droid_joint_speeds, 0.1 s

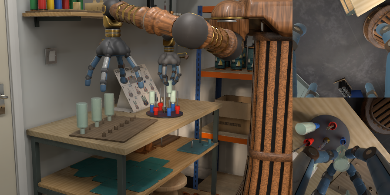R joints 79 98 -88 138 95 -88 -18, 455 -356 1030, -2 -5 -100, 25 97 -6, 30, tips 0 -24 179, 25 0 179, 0 26 178, -25 0 179. L joints 84 96 -74 123 104 -99 130, 502 446 1136, 0 0 -100, 0 -100 0, 195, tips 0 110 179, 110 0 179, 0 -110 179, -110 0 179. Torso joints 303. Base. Camera -25 1847 1357, 27 -95 -18, -96 -27 0

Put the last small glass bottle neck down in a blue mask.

[0.04, -0.02, -0.08, 0.02, -0.07, 0.10, -0.02, 0.92, 0.000, 0.000, 0.000, 0.000, 0.000, 0.000, 0.000, 0.000, 0.000, 0.000, 0.000, 0.000, 0.00, 0.00, 0.00, 0.01, 0.00, 0.00, 0.00, 0.00, 0.000, 0.000, 0.000, 0.000, 0.000, 0.000, 0.000, 0.000, 0.000, 0.000, 0.000, 0.000, 0.002, 0.000, 0.000, 0.00]
